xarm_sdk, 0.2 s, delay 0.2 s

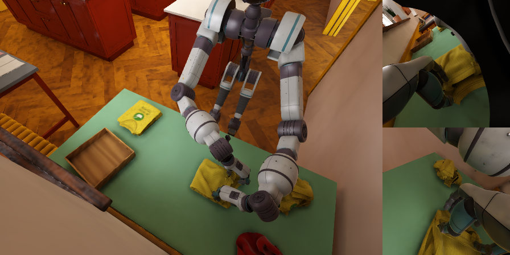R 697 259 44, 0 0 -100, 0 100 0, 42, tips 21 27 153, 30 89 154, 6 89 154. L 833 262 44, 0 0 -100, -1 100 0, 47, tips 22 -24 153, 30 -92 154, 6 -91 154. Base. Camera 1123 200 974, -51 -26 -82, -49 87 2
right.set_servo_cartesian([697.1, 258.8, 44.0, -179.9, 0.2, -179.9])
right.set_gripper_position(298)
right.move_thumb(21.4, 26.8, 152.9)
right.move_index(29.8, 89.0, 154.4)
right.move_middle(5.5, 88.7, 154.5)
left.set_servo_cartesian([833.0, 261.7, 44.0, -180.0, 0.1, -179.6])
left.set_gripper_position(335)
left.move_thumb(21.5, -24.2, 153.4)
left.move_index(30.0, -91.6, 154.3)
left.move_middle(6.0, -91.2, 154.4)
base.move(0.0, 0.0, 0.0)

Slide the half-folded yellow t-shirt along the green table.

right.set_servo_cartesian([696.6, 277.0, 43.2, -179.9, 0.3, -179.9])
right.set_gripper_position(297)
right.move_thumb(21.2, 27.1, 152.9)
right.move_index(29.8, 88.5, 154.5)
right.move_middle(5.5, 89.3, 154.7)
left.set_servo_cartesian([833.3, 278.2, 43.0, -180.0, 0.0, -179.6])
left.move_thumb(21.4, -23.9, 153.2)
left.move_index(30.0, -92.0, 154.3)
left.move_middle(6.0, -91.3, 154.4)
base.move(-0.1, 0.2, 0.0)
